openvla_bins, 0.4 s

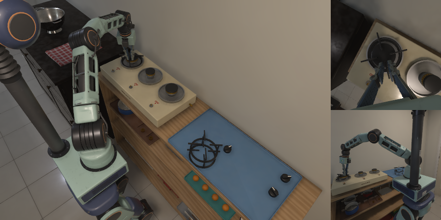R -217 -330 1380, 0 49 87, 100 7 -4, 15. Base. Camera 980, 1 -65 -76

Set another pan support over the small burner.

128 120 118 128 128 128 28 128 128 128
